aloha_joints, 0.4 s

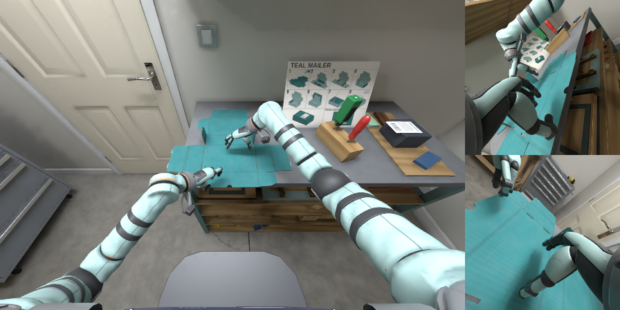R joints 57 15 -25 63 92 -95 -21, 562 -25 47, 0 0 -100, 16 99 0, 81, tips 13 -11 103, 18 89 104, 3 89 105. L joints 11 26 -27 124 49 -66 16, 409 68 30, 25 -26 -93, -66 66 -36, 25, tips 14 -13 90, 13 -66 91, 5 -37 63. Torso joints 282. Base. Head 0 46. Camera 117 1 545, 63 0 -78, 0 -100 0
[0.191, 0.462, -0.466, 2.169, 0.853, -1.146, 0.271, 0.31, 0.014, -0.013, 0.090, 0.013, -0.066, 0.091, 0.005, -0.037, 0.063, 0.994, 0.256, -0.428, 1.096, 1.598, -1.651, -0.366, 1.00, 0.013, -0.011, 0.103, 0.018, 0.089, 0.104, 0.003, 0.089, 0.105, 0.282, 0.000, 0.000, 0.000, 0.001, 0.803]

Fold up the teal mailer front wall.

[0.165, 0.447, -0.465, 2.154, 0.840, -1.121, 0.232, 0.31, 0.013, -0.014, 0.090, 0.013, -0.066, 0.091, 0.005, -0.037, 0.063, 0.985, 0.249, -0.430, 1.082, 1.585, -1.634, -0.386, 0.85, 0.013, 0.000, 0.105, 0.018, 0.078, 0.105, 0.003, 0.083, 0.106, 0.283, 0.000, 0.000, 0.000, 0.003, 0.803]
